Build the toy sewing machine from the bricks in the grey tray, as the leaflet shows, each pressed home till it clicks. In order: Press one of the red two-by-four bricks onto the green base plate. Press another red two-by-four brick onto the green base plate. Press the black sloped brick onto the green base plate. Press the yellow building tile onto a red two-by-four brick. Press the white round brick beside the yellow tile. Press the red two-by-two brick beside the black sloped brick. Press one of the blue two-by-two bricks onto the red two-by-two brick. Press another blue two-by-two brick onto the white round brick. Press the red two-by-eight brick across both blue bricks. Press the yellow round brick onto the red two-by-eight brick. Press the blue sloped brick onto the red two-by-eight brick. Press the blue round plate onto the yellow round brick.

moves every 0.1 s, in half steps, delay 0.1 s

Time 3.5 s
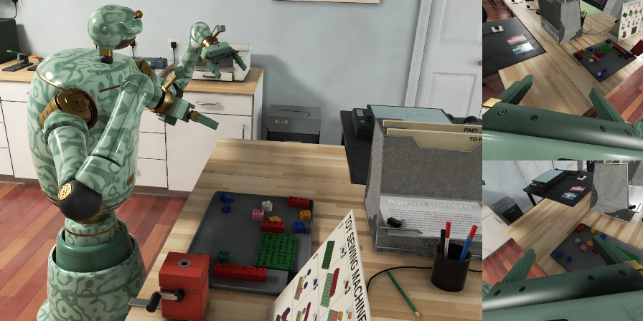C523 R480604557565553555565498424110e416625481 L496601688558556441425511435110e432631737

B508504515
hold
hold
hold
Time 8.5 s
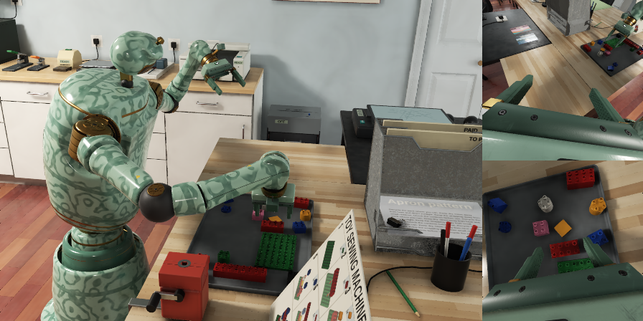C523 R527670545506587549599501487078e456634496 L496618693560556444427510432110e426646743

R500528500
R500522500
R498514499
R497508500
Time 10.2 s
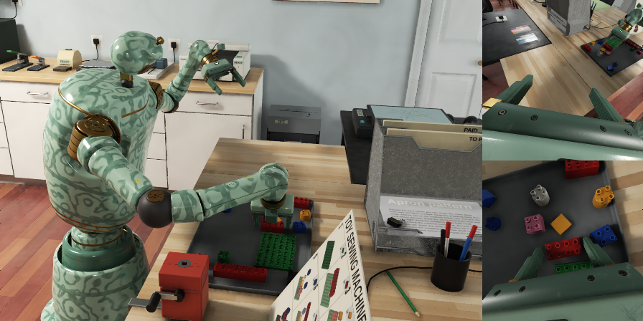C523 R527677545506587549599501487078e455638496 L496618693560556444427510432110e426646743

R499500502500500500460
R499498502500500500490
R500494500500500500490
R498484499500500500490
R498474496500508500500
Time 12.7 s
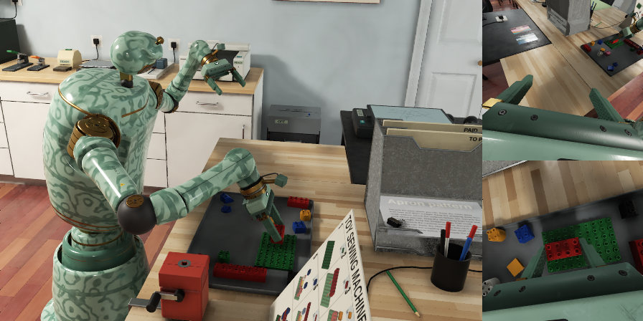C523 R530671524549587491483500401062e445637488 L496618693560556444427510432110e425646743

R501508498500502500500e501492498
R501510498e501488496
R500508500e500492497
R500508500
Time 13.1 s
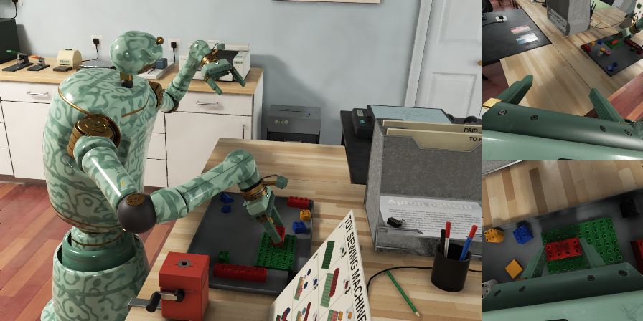C523 R531673524549587491482500402062e445636488 L496618693560556444427510432110e426646743

R498506499
R498506499
R500504500
hold
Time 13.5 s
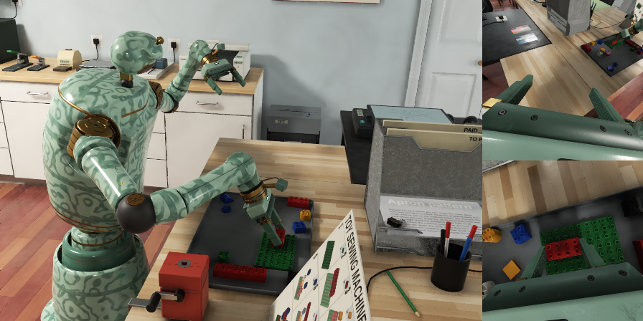C523 R531674524549587491482500402062e445636488 L496618693560556444427510432110e426646743

R499502502
R497508500502500501500
R497518500
R498524499500500503500
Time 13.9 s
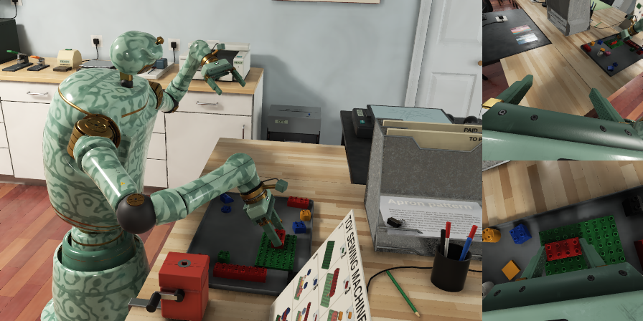C523 R531675524549587491482500402062e445637488 L496618693560556444427510432110e426646743

R498532499501500506500
hold
R497526500
hold
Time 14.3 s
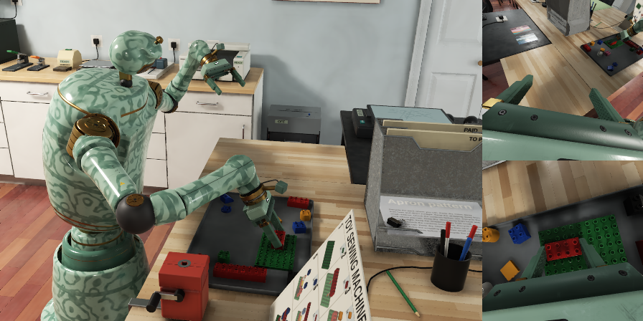C523 R531676524550586491482500402062e445637488 L495618694560556444427510432110e425646743

hold
R498512499500500503500
R500500500502500501500
R500498500
R500498500500500500512
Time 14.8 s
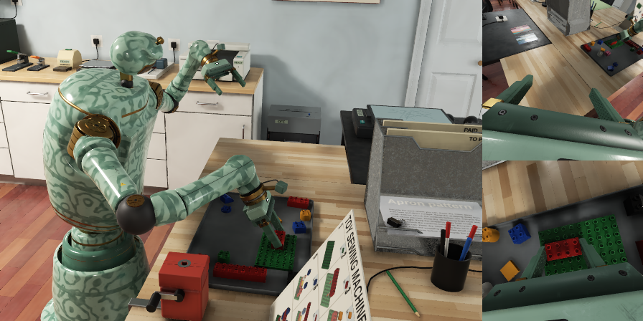C523 R531676524549586491482500402062e445637488 L496618693560556444427510432110e426646743

hold
hold
hold
R497496500
R499488502
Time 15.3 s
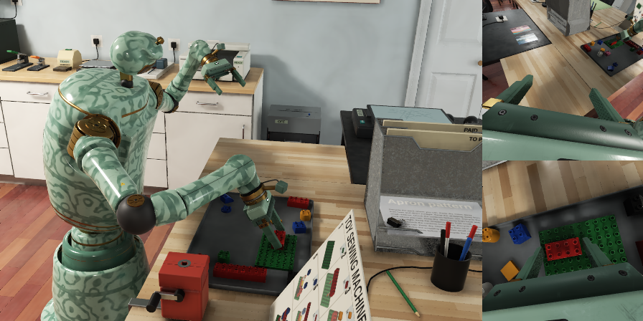C523 R531676524550586491482500402074e445637488 L496618693560556444427510432110e426646743

R501476506
R506458521
R514448540500502500500e536468516
R524458566500504500500e553454530
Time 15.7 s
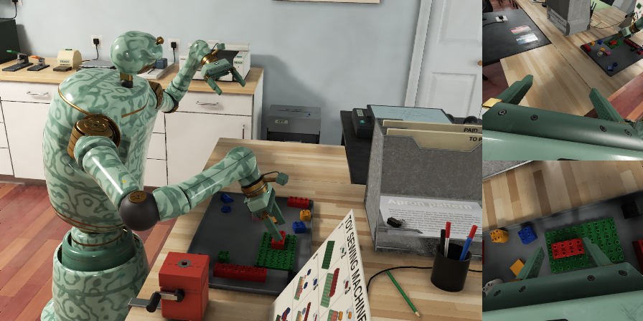C523 R532669527550586491482500402074e447635488 L496618693560556444427511432110e426646743

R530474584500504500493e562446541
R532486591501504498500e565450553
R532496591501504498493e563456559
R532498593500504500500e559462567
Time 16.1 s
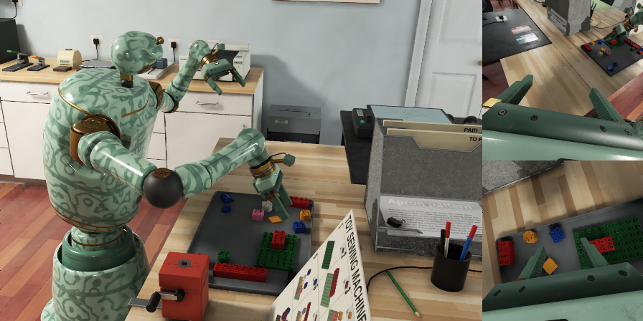C523 R538665544550586489479500402060e459625497 L496618693560556444427510432110e426646743

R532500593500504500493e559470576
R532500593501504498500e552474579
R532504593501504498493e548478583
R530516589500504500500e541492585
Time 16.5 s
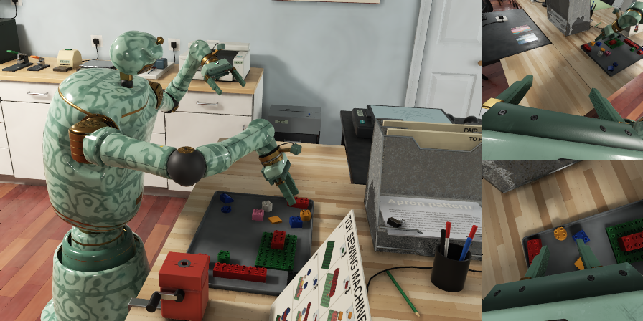C523 R545665564549586487475500403046e471618513 L496618693560556444427511432110e426646743

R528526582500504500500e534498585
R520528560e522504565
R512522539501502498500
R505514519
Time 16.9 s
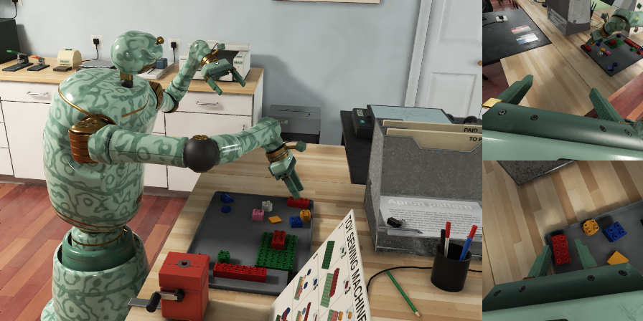C523 R550670579549586486473500404046e478616530 L496618693560556444427510432110e426646743

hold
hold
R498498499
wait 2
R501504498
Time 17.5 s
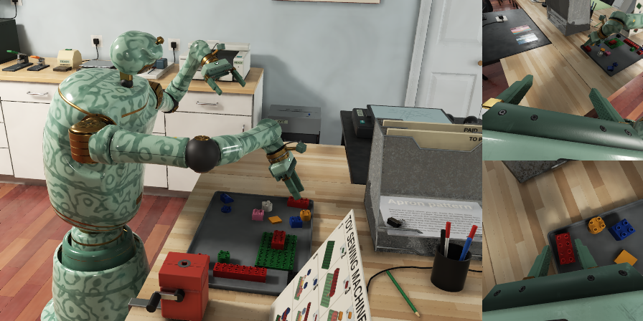C523 R551671581549586486472500404046e478618532 L496618693560556444427510432110e425646743

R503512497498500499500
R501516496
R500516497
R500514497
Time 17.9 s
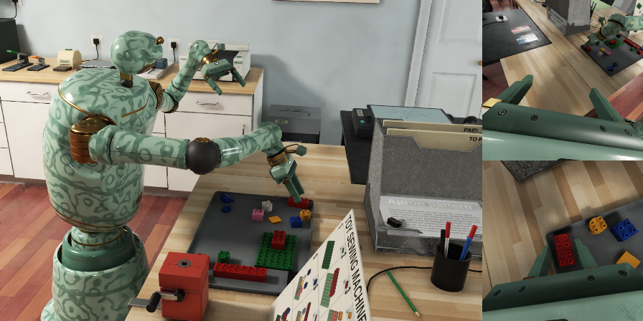C523 R551674580550586485472500404046e478619533 L496618693560556444427510432110e425646743

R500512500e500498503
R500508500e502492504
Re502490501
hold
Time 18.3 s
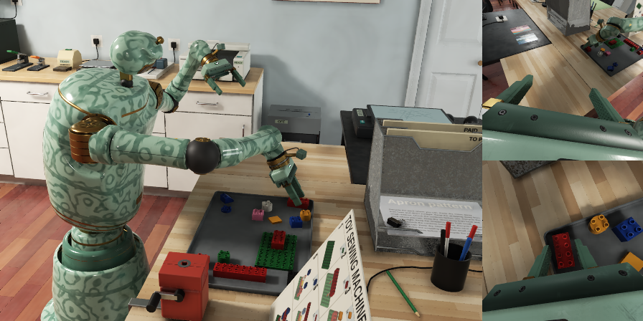C523 R551676580550586485472500404046e479619533 L496618693560556444427510432110e426646743

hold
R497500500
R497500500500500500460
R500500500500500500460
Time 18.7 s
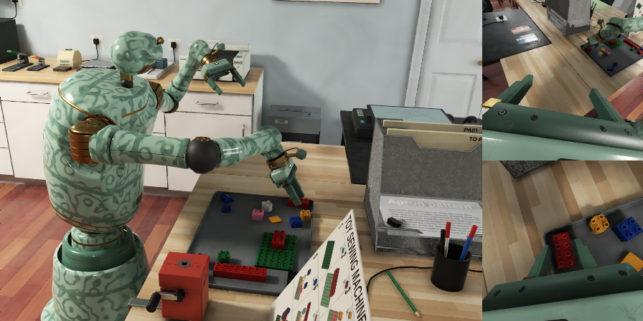C523 R551676580550586485472500404041e479618533 L496618693560556444427510432110e426646743

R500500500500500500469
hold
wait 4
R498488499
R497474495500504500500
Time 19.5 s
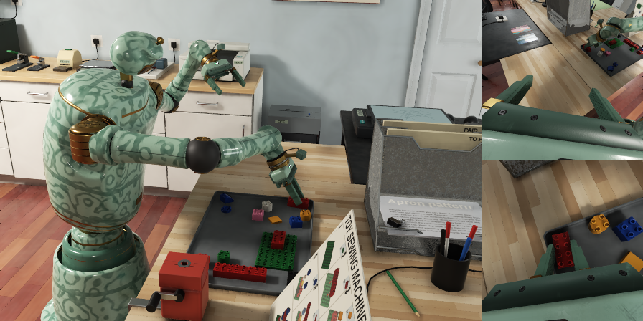C523 R551676580550586485472500404030e479618533 L496618693560556444427510432110e426646743

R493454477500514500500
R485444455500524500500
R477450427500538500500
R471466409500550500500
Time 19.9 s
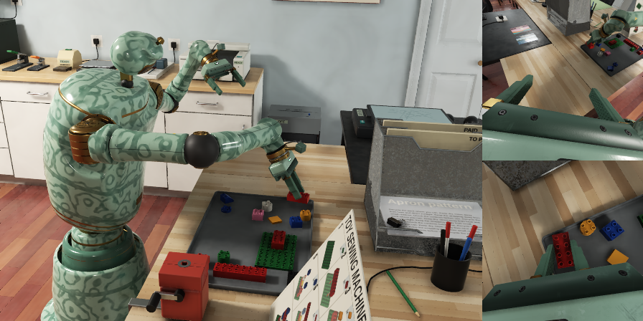C523 R550668575548585481463500407030e478613530 L496618693560556444427510432110e426646743

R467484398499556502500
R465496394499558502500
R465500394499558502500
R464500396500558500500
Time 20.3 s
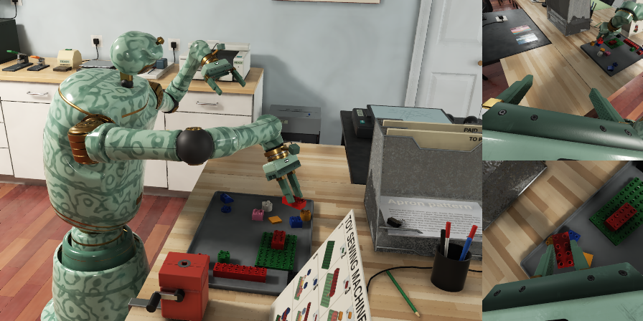C523 R544664555538586464431500427030e474608522 L496618693560556444427510432110e426646743

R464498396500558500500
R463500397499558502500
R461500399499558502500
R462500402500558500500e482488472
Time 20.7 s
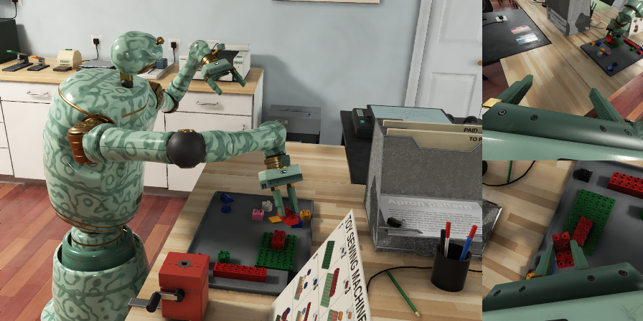C523 R536664533520586452408500462030e470607514 L496618693560556444427510432110e426646743

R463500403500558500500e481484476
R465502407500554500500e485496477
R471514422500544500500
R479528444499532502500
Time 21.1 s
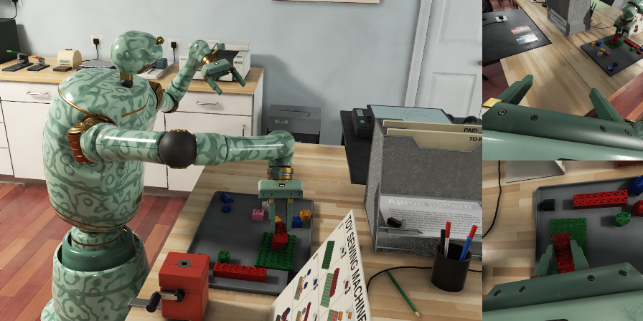C523 R529664513499586449400500503030e467605508 L496618693560556444427510432110e425646743

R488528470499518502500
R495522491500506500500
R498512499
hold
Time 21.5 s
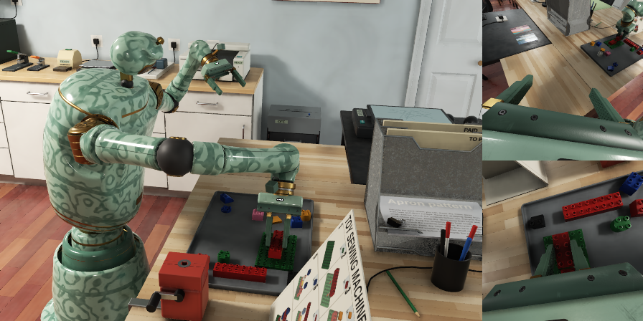C523 R526670505490586449402500518030e466609506 L496618693560556444427510432110e426646743

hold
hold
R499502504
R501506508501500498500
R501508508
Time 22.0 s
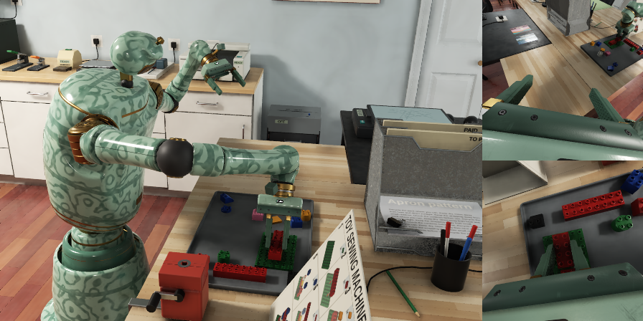C523 R526671505491586449402500518030e466609506 L496618693560556444427510432110e426646743

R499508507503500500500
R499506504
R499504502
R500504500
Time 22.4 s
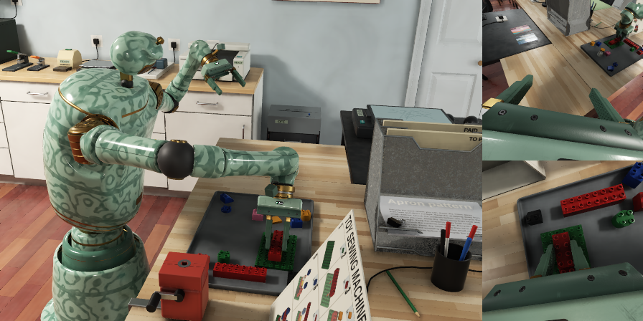C523 R527672507491586451402500518030e466610506 L496618693560556444427510432110e426646743

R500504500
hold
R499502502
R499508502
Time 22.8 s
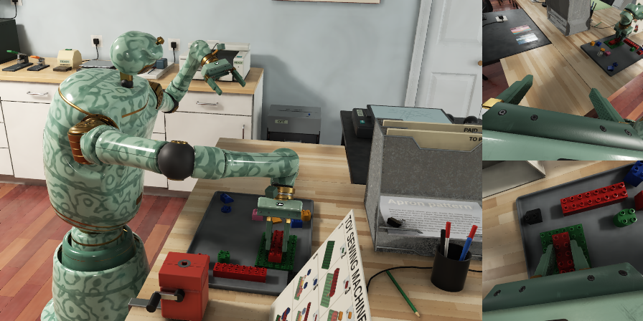C523 R527673507491586451402500518030e466611506 L496618693560556444427510432110e426646743

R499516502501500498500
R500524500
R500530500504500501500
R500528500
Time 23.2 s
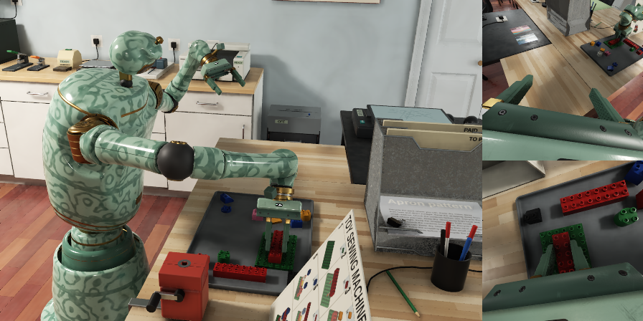C523 R527674507492586450402501518030e466612506 L495618693560556443427511432110e426646743

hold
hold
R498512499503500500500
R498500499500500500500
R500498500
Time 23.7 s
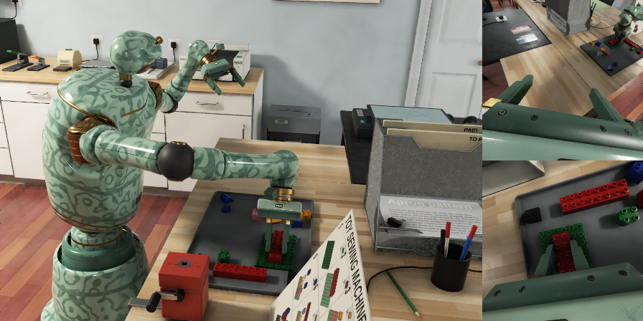C523 R527675507492586450402501518030e467612506 L495618693560556444427510432110e426646743

R500498500500500500512
R497498500
hold
hold
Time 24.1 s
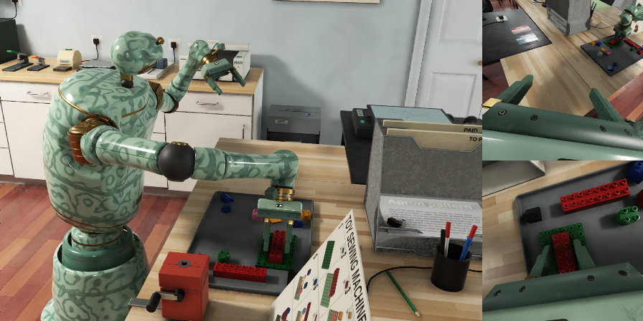C523 R527675507492586450402501518042e467612506 L496618693560556444427510432110e426646743

R500496500
R500488500
R501478496
R507468482
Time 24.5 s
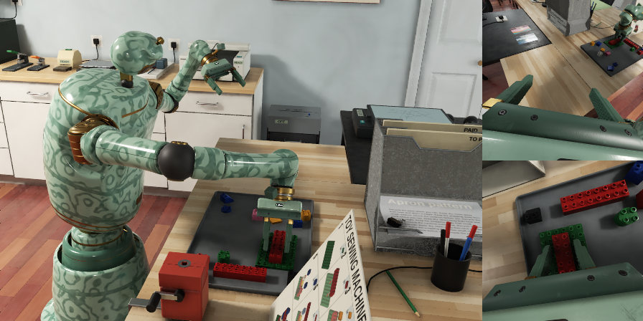C523 R527674507492586450402501518042e466611506 L496618693560556444427510432110e426646743

R513466465
R521474442
R528490428499502502500
R529506423
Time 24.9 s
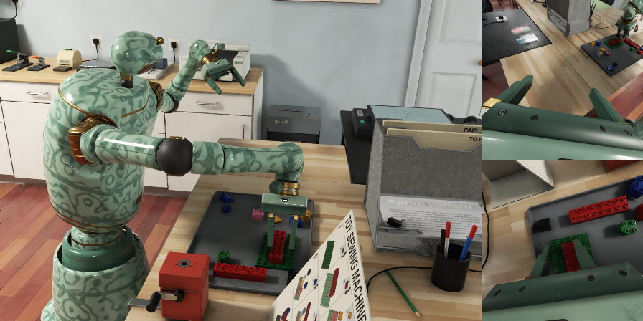C523 R530667500492586450402501518042e466608506 L496618693560556444427510432110e426646743

R529516426
R521518445
R513516465
R507510482
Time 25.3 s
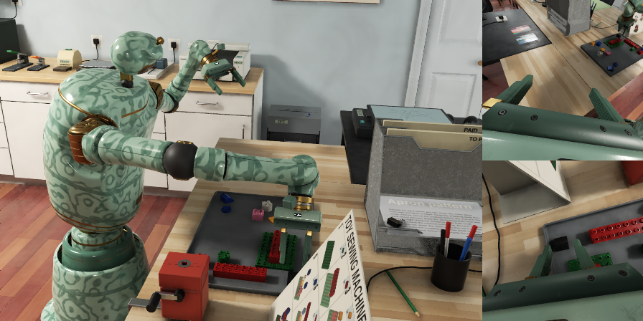C523 R536670485490586450402500519042e469613510 L496618693560556444427510432110e426646743

hold
hold
hold
R497508500497500500500
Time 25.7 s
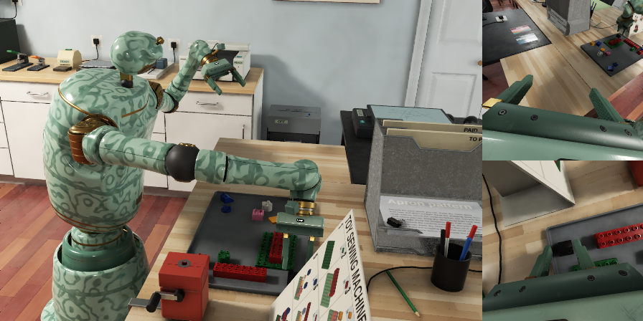C523 R537671483490586450402500519042e470615512 L496618693560556444427510432110e426646743

R496514502
R496520502
R497520500
R497518500
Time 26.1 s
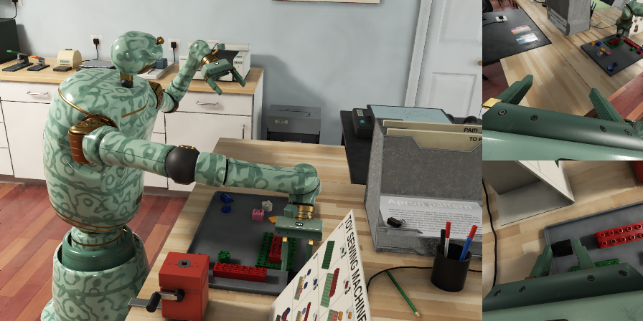C523 R536674483490585449402500519042e470616511 L496618693560556444427510432110e426646743

R500514500
R500508500
R499504502
hold
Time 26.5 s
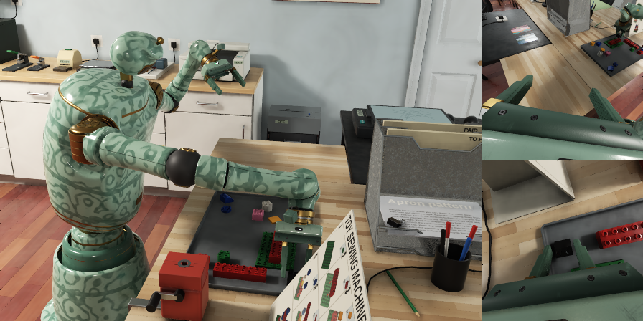C523 R536677483490585449402500519042e470618512 L496618693560556444427510432110e426646743

hold
hold
R498498499499498502460
R498498499499498502460
R500498500500500500469
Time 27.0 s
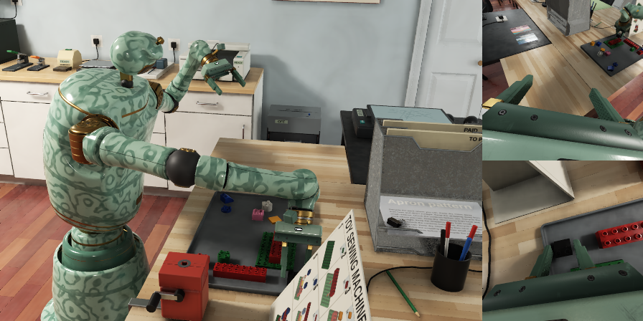C523 R536677483490585449402500518031e470618511 L496618693560556444427510432110e426646743

hold
hold
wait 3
R499488502
R499476502500496500500
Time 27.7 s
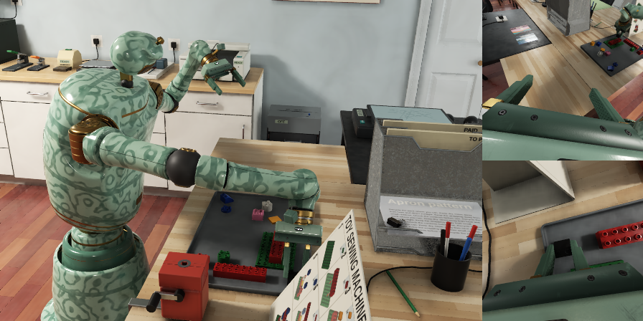C523 R536677483490585449402500518030e470618512 L496618693560556444427510432110e426646743

R501458511500484500500
R502450523500470500500
R505458538501452498500
R508474550501438498500
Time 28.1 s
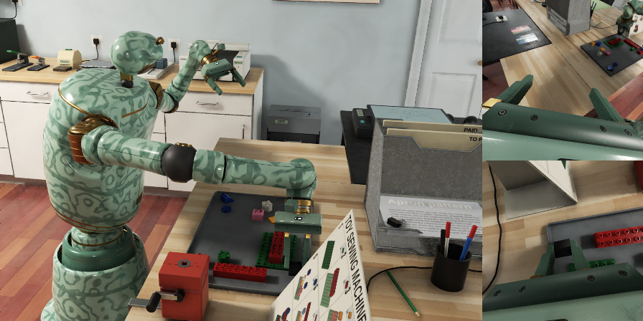C523 R537669487498585448400500503030e465610505 L496618693560556444427510432110e426646743

R508488556500430500500
R509496559500430500500
R509498559501430498500
R509498562501428498500
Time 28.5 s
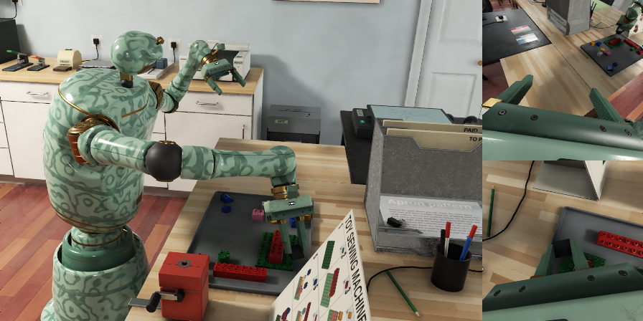C523 R538667497521585452408500460030e460609498 L496618693560556443427510432110e426646743

R506498562503428500500
R506500562503428500500
R506500562503430500500
R505502561501432498500
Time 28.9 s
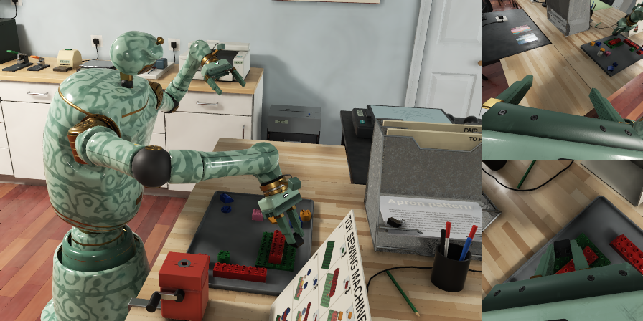C523 R540666510542586470441501419030e454610492 L496618693560556444427510432110e426646743

R502506551500444500500
R501514537500460500500
R501518521502478501500
R499516507
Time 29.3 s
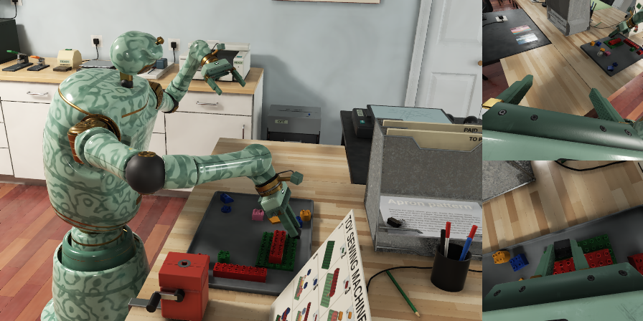C523 R540668521550586489478501402030e451612490 L496618693560556444427510432110e426646743

R499510502501498498500
hold
R498500499500500500500
hold
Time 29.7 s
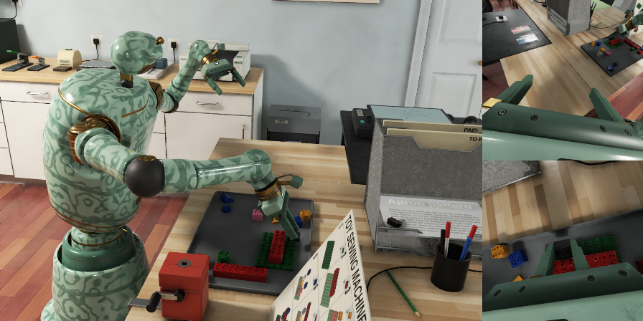C523 R540671522551586492482502402030e451614489 L496618693560556444427510432110e426646743

hold
R496502502
R492508504497500500500
R490512502
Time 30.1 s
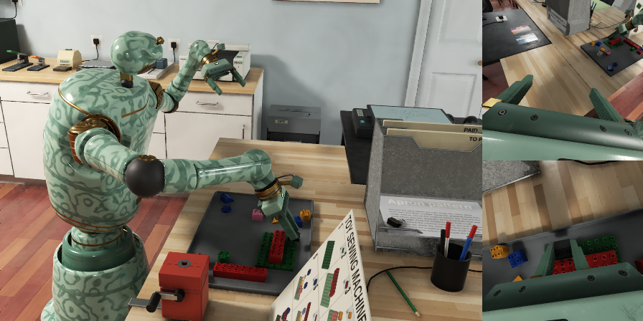C523 R540671522551586492482501402030e451614489 L496618693560556444427510432110e426646743

R493512502
R494512501
R497508500
R497506500
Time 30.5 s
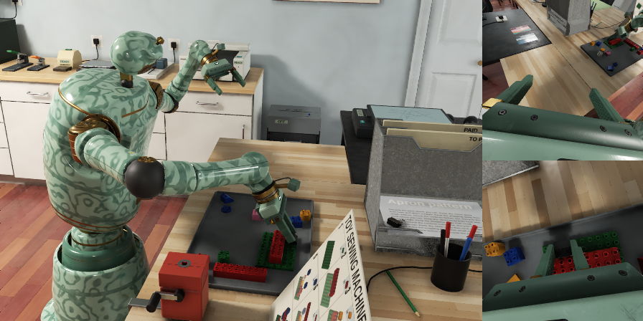C523 R539674523551586491482500402030e451615489 L496618693560556444427510432110e426646743

hold
R498502499
R500502500
R499508502
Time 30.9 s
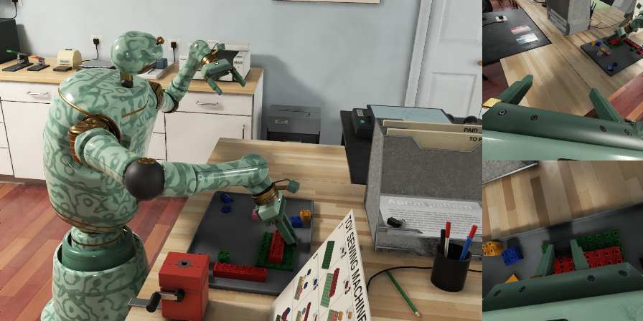C523 R539675523551586491482500402030e451615489 L496618693560556444427510432110e426646743

R499512502499500502500
R497516500
R497522500502500504500
R497522500502500504500
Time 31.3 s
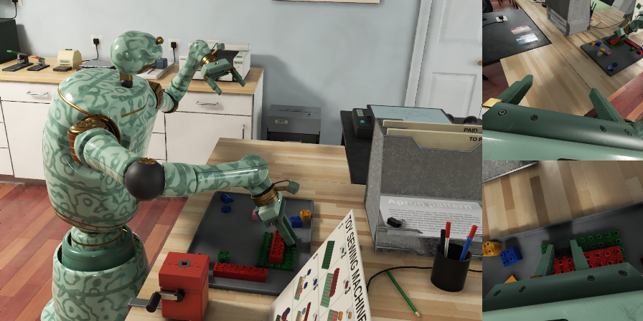C523 R539676523551586490482500402030e451616489 L495618693560556444427510432110e426646743

hold
hold
R498508499500500503500
R500500500500500500500
R500498500
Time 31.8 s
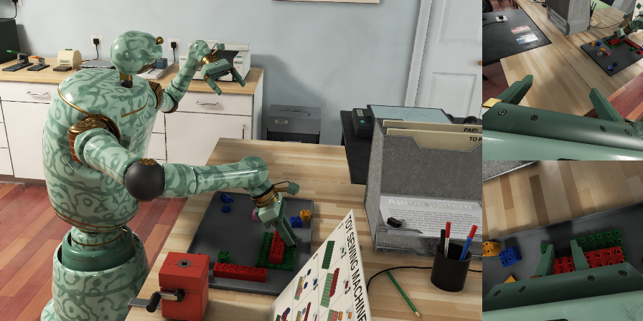C523 R539676523551586491482500402030e451616489 L496618693560556444427510432110e426646743

R500498500500500500512
hold
hold
hold
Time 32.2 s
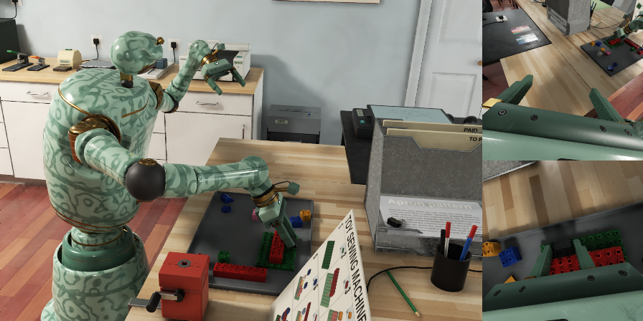C523 R539676523551586490482500402042e451616489 L496618693560556444427510432110e426646743

R499498502
R499488502
R499478502e500482500
R499466502500498500500
R496464507500496500504
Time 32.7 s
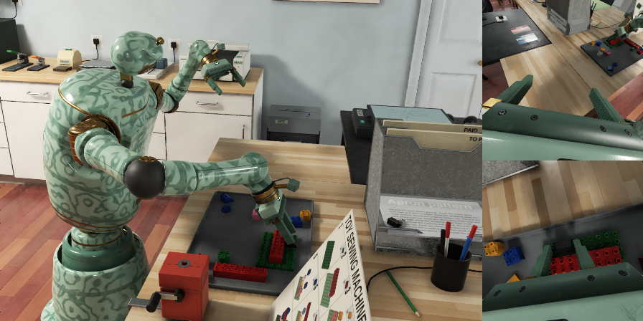C523 R539673523551586491482500402042e451615489 L496618693560556444427510432110e426646743

R494472526500488500500
R490486546500478500500
R487496564502470501500
R483500574500464503500
